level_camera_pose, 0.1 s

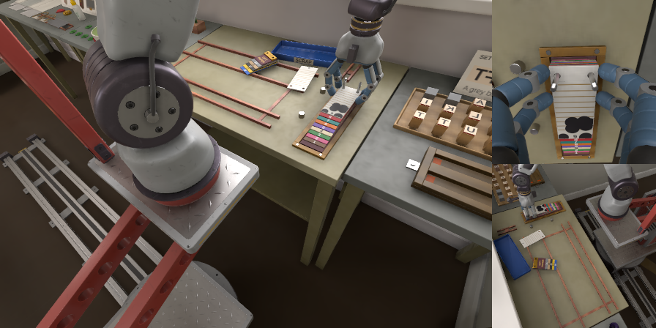R 223 404 534, 0 100 -1, 79 -1 -61, 52, tips 19 -34 147, 18 34 147, -18 34 147, -18 -34 147. Base. Camera 1225, -9 78 61, 99 11 0
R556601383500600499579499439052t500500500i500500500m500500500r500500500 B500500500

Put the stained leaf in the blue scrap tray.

R556601383500600499579499439049t500501500i500498500m500498500r500502500
